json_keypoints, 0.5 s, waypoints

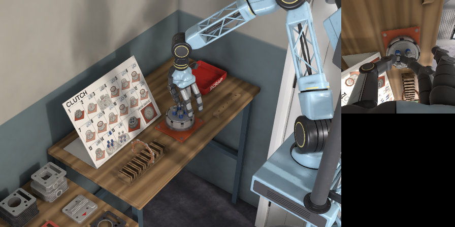R 667 15 124, 0 0 -100, -99 15 0, 7, tips 0 -16 176, 30 94 176, 0 14 177, -30 94 176. Base. Camera -358 1367 1486, 47 -60 -65, -78 -63 1
{"arm": {"points": [666.6, 14.5, 243.7, 680.4, 12.6, 123.8, 653.9, 16.6, 123.6], "thumb": [0.0, -16.0, 175.7], "index": [30.3, 94.0, 176.2], "middle": [0.0, 14.1, 177.4], "ring": [-30.3, 94.3, 176.2]}, "base": [0.0, 0.0, 0.000]}

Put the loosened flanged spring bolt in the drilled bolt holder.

{"arm": {"points": [663.1, 12.6, 262.5, 673.4, 10.5, 142.5, 653.9, 15.0, 142.4], "thumb": [0.0, -7.1, 171.4], "index": [30.3, 94.1, 176.1], "middle": [0.0, 1.3, 171.9], "ring": [-30.3, 94.1, 176.3]}}
